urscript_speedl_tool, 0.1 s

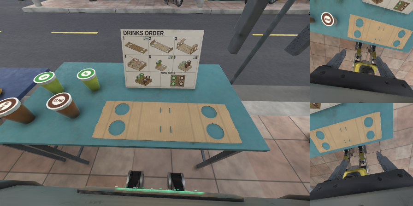R 181 79 181, 0 100 0, 100 0 -4, 88. L -131 17 205, 0 100 0, 100 0 -4, 88. Base. Head 2 52. Camera 462, 0 79 62, 100 0 0

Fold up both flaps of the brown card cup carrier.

speedl(in_tool([0.015, 0.113, 0.158, 0.00, 0.00, 0.00]), a=5) # right
rq_move(51) # right
speedl(in_tool([0.005, -0.082, 0.201, 0.00, 0.00, 0.00]), a=5) # left
rq_move(51) # left
set_base([0.000, 0.000, 0.00])
set_head([0.00, 0.00])
